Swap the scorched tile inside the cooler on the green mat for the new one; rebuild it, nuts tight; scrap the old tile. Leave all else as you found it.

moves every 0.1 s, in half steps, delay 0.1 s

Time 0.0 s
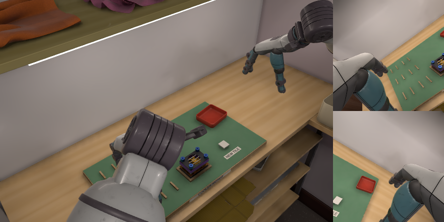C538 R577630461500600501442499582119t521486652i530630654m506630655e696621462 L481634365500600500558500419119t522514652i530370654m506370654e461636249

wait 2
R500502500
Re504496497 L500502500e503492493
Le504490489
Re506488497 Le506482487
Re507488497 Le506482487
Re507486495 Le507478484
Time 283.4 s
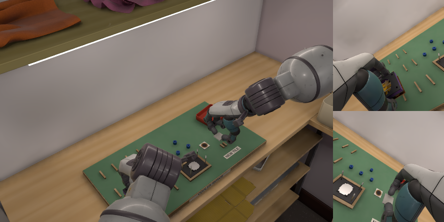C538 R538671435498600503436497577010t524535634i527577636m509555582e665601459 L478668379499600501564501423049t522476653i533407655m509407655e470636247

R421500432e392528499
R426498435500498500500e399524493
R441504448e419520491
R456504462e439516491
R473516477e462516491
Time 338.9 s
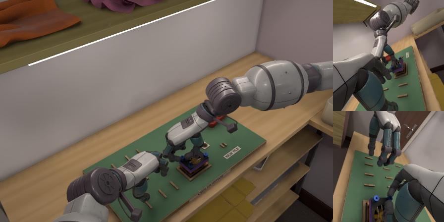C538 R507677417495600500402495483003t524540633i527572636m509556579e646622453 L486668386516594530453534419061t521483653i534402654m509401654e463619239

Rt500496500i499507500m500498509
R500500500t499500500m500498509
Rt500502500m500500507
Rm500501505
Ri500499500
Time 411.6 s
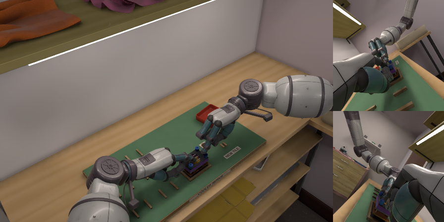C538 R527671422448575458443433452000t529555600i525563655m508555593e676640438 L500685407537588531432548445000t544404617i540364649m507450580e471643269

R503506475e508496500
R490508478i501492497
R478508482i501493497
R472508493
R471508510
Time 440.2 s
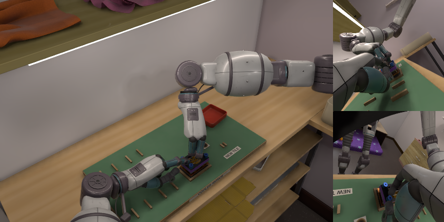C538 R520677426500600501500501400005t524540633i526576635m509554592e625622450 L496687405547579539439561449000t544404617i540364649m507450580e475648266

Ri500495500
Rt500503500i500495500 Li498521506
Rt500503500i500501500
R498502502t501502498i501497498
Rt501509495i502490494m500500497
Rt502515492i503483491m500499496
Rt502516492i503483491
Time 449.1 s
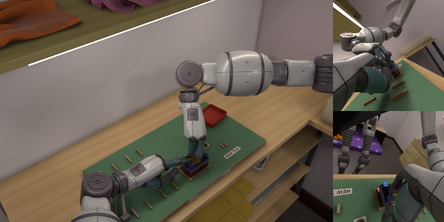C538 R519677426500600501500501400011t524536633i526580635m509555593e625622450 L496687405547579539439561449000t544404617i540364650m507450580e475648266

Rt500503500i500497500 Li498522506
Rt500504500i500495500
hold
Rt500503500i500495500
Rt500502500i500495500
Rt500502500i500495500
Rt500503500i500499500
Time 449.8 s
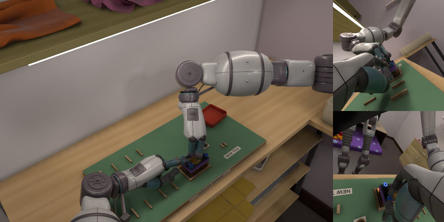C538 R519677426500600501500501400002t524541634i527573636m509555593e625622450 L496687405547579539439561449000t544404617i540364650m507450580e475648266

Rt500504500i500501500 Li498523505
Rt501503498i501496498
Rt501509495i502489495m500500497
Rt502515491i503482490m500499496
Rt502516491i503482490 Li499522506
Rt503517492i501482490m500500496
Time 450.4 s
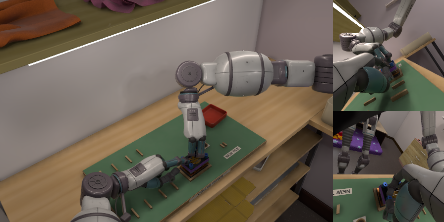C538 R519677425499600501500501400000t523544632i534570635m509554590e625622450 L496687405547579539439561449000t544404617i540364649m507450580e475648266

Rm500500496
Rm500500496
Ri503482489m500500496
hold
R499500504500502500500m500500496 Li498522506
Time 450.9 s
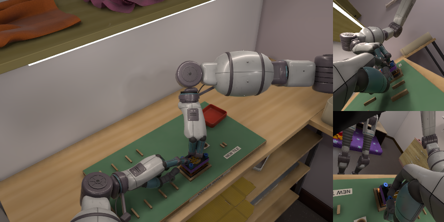C538 R520677425500600501500501400000t522544633i527570635m509554584e625622450 L496687405547579539439561449000t544404617i540364650m507450580e475648266

R499500504500520500500
R497502505500540500500t504516492m500500497e538502507 Li498522506
R499502506500552500500
R499500506498554500500t503516492m500501498
R499500506498556500500
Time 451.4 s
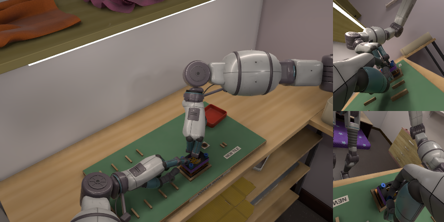C538 R520677426500600501474501404000t522544633i527570635m509554580e631623451 L496687405547579539439561449000t544404617i540364650m507450580e475648266

R499500506498552500500
R499500504500534502500
R499500504
hold
hold
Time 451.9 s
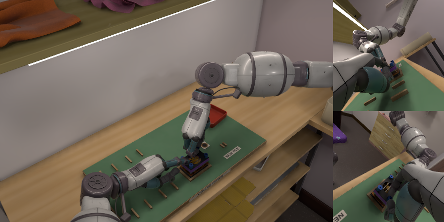C538 R520677426500600501447501415000t521544632i527570635m509555579e641624451 L496687405547579539439561449000t544404617i540364650m507450580e475648266

R499500504500522500500
R499500506500542500500
R501500506500554500500t503516492m500501500e549498501
R501500506500556500500
R501500506500556502500
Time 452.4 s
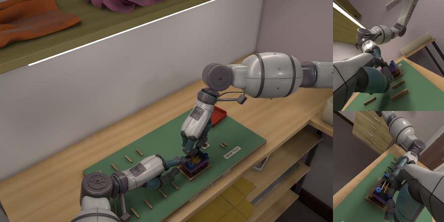C538 R520677426501600501426501433000t520545632i527570635m509556579e647625451 L496687405547579539439561449000t544404617i540364650m507450580e475648266

R501500506498552502500
R501500506498534502500
Rt503515492i504481488
hold
hold
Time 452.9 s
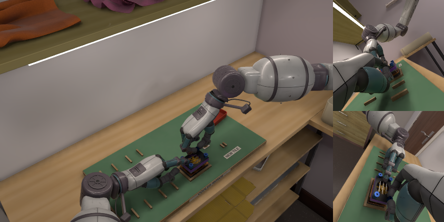C538 R520677427500600501410500457000t520545632i527570635m509556579e655625451 L496687405547579539439561449000t544404617i540364650m507450580e475648266

R501500506500520500500
R502500508500542500500
R502500508500554500500 Li498522505
R503500507500556500500
R503500507500556500500 Li499522505
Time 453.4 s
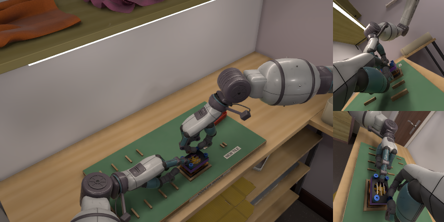C538 R520677427500600500402500482000t519545632i528570635m509556579e657627450 L496687405547579539439561449000t544404617i540364650m507450580e475648266

R503500507502552502500
R503500507502534502500
Li499522506
hold
hold
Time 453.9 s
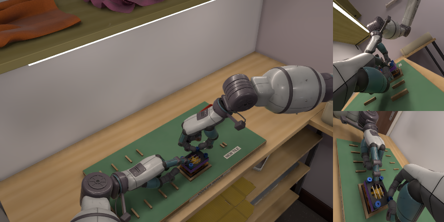C538 R521677427500600501401500511000t517545632i528570635m509556579e659632447 L496687405547579539439561449000t544404617i540363649m507450580e475648266

Rt503508497i501490495
Rt500501500i500499500
Rt500499500i500501500
hold
Rt500498500i500500499
Rt500498500i500500499
Rt501495500i500504499m500500501
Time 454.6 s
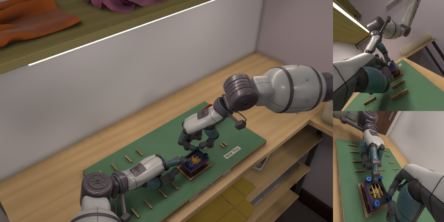C538 R521677427500600501401500512001t516543632i527573636m509556579e659631447 L496687405547579539439561449000t544404617i540364649m507450580e475648266

Rt504493500i499508499m500499506
Rt505495501i498509499m500500507 Li499523507
Rt505497501i498505500m500500507
Rt504499500i499500500m500500507
Rt502500500m500499506
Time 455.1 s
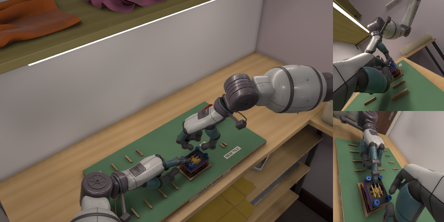C538 R521677427500600501401499512011t522537633i526582635m509556586e660631447 L496687405547579539439561449000t544404617i540364650m507450580e475648266

R498502502t501500500m500499505 Li499521506
hold
Rt501500500
Li499520505
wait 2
Li498522505
hold
R500502502
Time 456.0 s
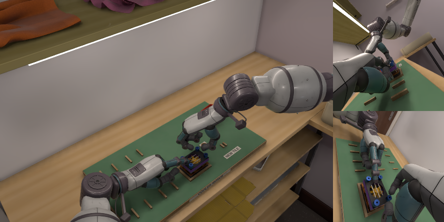C538 R521677428500600501401500512010t524537633i526580635m509554592e660632447 L496687405547579539439561449000t544404617i540364649m507450580e475648266

hold
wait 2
R500484500e498488509
R500468498500498500500e496480513
R501466496500478500500
R501484494498456500500 Li499521506
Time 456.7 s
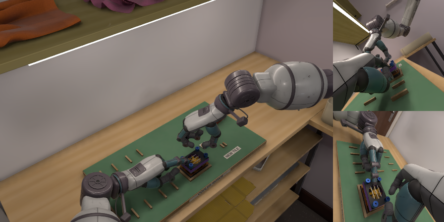C538 R521673427499600501401499510010t524537633i526580635m509554592e660630448 L496687405547579539439561449000t544404617i540364649m507450580e475648266

R503496493498440498500
R505502493498432498500
R505502493498428500500
R504504491498428500500
R506506489498428500500 Li499522506
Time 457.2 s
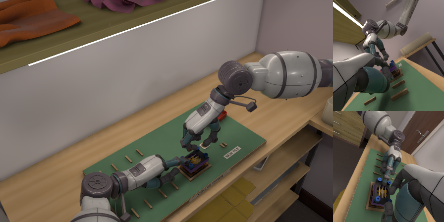C538 R523671424499600501409500457010t524537633i526580635m509554592e658623452 L496687405547579539439561449000t544404617i540363649m507450580e475648266

R506506489498428498500
R504506489498426498500
R504504489500426498500
R504506487500428498500e433492503
R504504489500428498500e431490501
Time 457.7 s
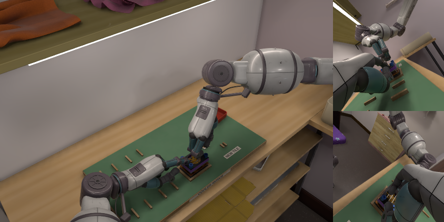C538 R524672421499600501451501413010t524537633i526580635m509555592e647622453 L496687405547579539439561449000t544404617i540364649m507450580e475648266

R504504489500428498500e429490500
R504506489498432498500e432494495
R503504493500454498500
hold
Li498522506
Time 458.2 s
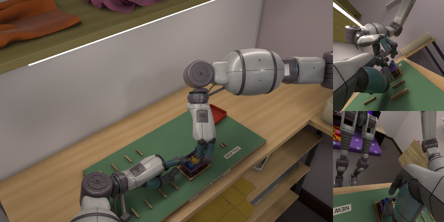C538 R525673418499600501500501400010t524537633i526580635m509555592e632620452 L496687405547579539439561449000t544404617i541364649m507450580e475648266

R500502502500500498500
R498502502
R498512502
R498526502
R498530502
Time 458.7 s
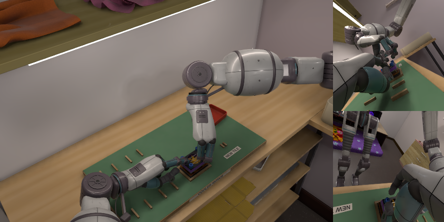C538 R526674418500600501500501400010t524537633i526580635m509555592e631620452 L496687405547579539439561449000t544404617i540364650m507450580e475648266

R498518502
Li499523506
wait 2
Rt500502500i500497500
Rt500504500i501495500
hold
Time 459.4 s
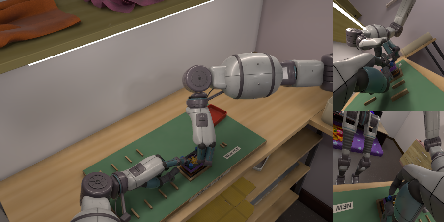C538 R526677418500600501500501400009t524538633i526579635m509555592e631622451 L496687405547579539439561449000t544404617i540364650m507450580e475648266

Rt500503500i501495500 Li498523506
Rt500502500i500496500
Rt500502500i500496500
Rt500503500i500501500
Rt500504500
Rt500502499i500497499
Rt501507496i502489495m500500497
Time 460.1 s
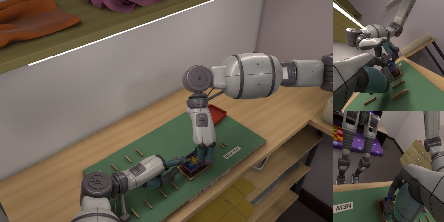C538 R526677419500600501500501400001t524543633i527575635m509555592e631622451 L496687405547579539439561449000t544404617i540364650m507450580e475648266

Rt501508496i502488495m500499496
Rt501506497i502492496
Rt501507496i502491495m500500496
Rt501505497i501492496m500500496
Rt501507497i501491496m500500496
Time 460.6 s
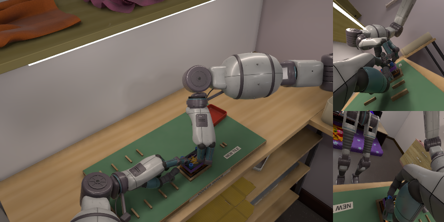C538 R526677418500600501500501400000t524544632i528572635m509554587e631622451 L496687405547579539439561449000t544404617i540364650m507450580e475648266

R500502502t501509496i501489495m500500496
Rt501511495i502487494m500500496
R498502502500502500500t502514493i503485491m500500496
R499502504500520500500t502516492i503484490
R499502506500540500500m500501498
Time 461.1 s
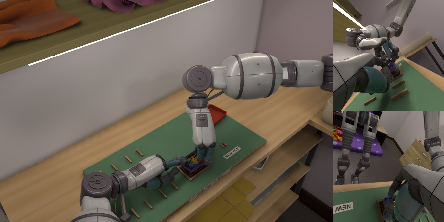C538 R526677418500600501499501400000t524544632i527571635m509554581e631622451 L496687405547579539439561449000t544404617i540364650m507450580e475648266

R501502506500552500500t502513493i501485491m500501498
R505502505500554500500t505515493i495486491m500502498e560502505
R503502504500554502500i496485491
R499502506500552502500
R501502504498534502500t507514493i499484490
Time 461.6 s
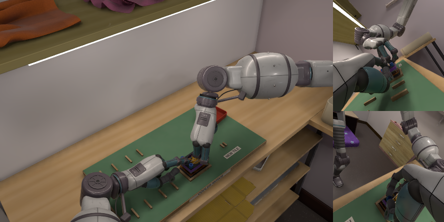C538 R526677419500600501456501410000t521545632i530572635m509556578e643623452 L496687405547579539439561449000t544404617i540364650m507450580e475648266

hold
R499504504500502500500
hold
R500502502500500500500
R502502502500512500500
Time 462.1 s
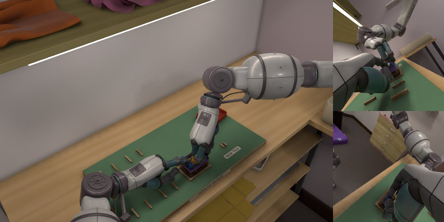C538 R526677419500600501447501415000t526544632i527572635m509556578e647623452 L496687405547579539439561449000t544404617i540364650m507450580e475648266

R503504504500532500500
R505502503500548500500
R505502503500554500500 Li499523505
R505502503500554500500
R505502503500554502500e544498497
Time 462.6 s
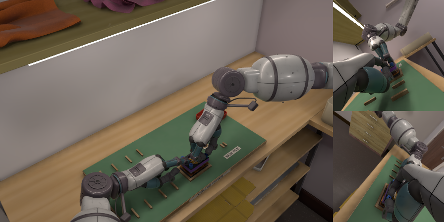C538 R526677420500600501423501436000t526544632i527572635m509556578e654624451 L496687405547579539439561449000t544404617i540364650m507450580e475648266

R504502501500542502500
R504502501500524502500
hold
R502502500 Li498523506
hold
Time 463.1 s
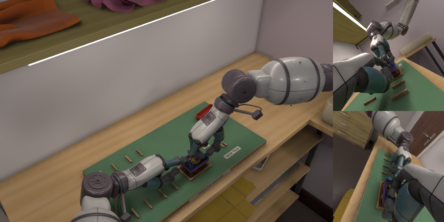C538 R526677420499600501410500457000t526544632i527572635m509556578e660624451 L496687405547579539439561449000t544404617i541364649m507450580e475648266

R502502500500502500500
R502502500500520500500 Li498522506
R504502499500540498500
R504502499500552500500
R504502499500554500500t501515493
R504502499500554500500
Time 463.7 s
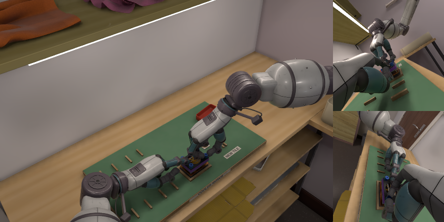C538 R527677420500600501402500478000t526544632i527572635m509556578e663626450 L496687405547579539439561449000t544404617i540364649m507450580e475648266

R504502499500550500500 Li498523507
R502502500500534500500
hold
hold
Li498522506
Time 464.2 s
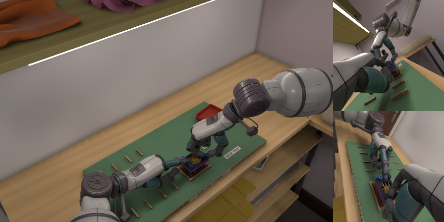C538 R527677420500600500401500512000t526544632i527572635m509556578e664632446 L496687405547579539439561449000t544404617i540364650m507450580e475648266

Li498521506
Rt501507497i502491495
R500502500500500500500t501500500i500499500 Li498521505
Rt500499500i500501500 Li498522505
hold
Rt500499500i500501500
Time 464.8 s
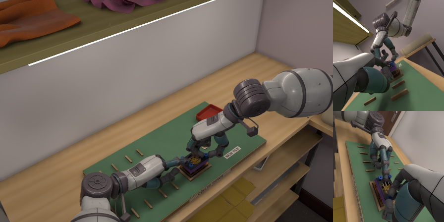C538 R527676420500600501401500512001t526543633i527573636m509556578e664632446 L496687405547579539439561449000t544404617i540364650m507450580e475648266

Rt500499500
Rt500495500i499505499m500500501
Rt499492501i499507499m500499506
Rt499494500i499507499m500499507
Rt499498500i500503500m500500507
Ri500499500m500500507
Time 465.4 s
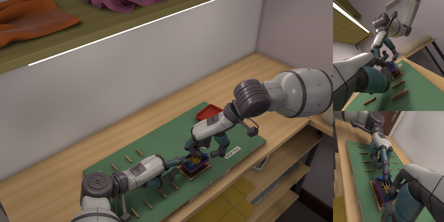C538 R527677420500600501401500512012t525536633i526581635m509555584e664632446 L496687405547579539439561449000t544404617i540364650m507450580e475648266

Ri500499500m500500507
Ri500499500m500499506
hold
hold
R498484500
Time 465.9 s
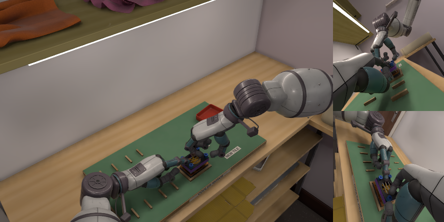C538 R527677420500600501401500512010t524537633i526580635m509554593e664632446 L496687405547579539439561449000t544404617i540364650m507450580e475648266

R498468500500496500500
R496470501500476500500
R496488503500452500500
R496498503500436500500
R496500503498430500500
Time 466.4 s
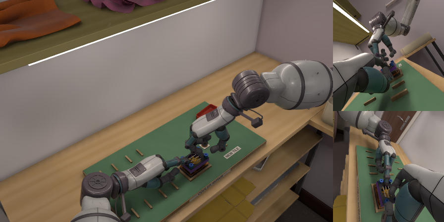C538 R527672419499600502400500490010t524537633i526580635m509554593e664628449 L496687405547579539439561449000t544404617i540364650m507450580e475648266

R496502503498430498500 Li499521506
R496504503498430498500e464476515
R496504501498428498500
R496504501498428500500
R498506500498428498500
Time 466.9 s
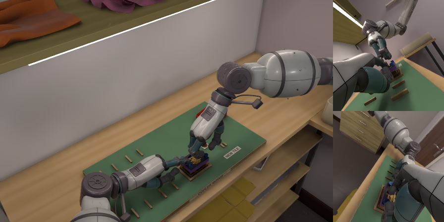C538 R526672419499600501424500435010t524537633i526580635m509554593e657621453 L496687405547579539439561449000t544404617i540364650m507450580e475648266

R496506501498428498500
R496504501498428498500
R496506499500428498500e423492503
R494504499500428498500
R494506499500432498500 Li498522505
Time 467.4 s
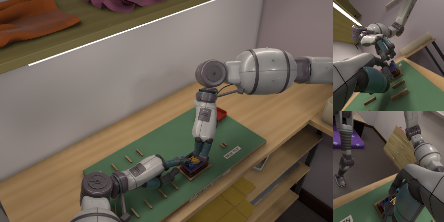C538 R526673419499600501475500403010t524537633i526580635m509554593e641621453 L496687405547579539439561449000t544404617i540363650m507450580e475648266

R496504501500456498500
hold
hold
Li498522506
hold
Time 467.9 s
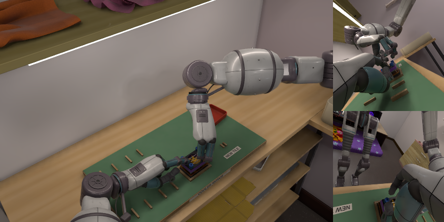C538 R526673418499600501500501400010t524537633i526580635m509554593e631620453 L496687405547579539439561449000t544404617i540364649m507450580e475648266

R498512502
R500526502
R500530502
R500518500
hold
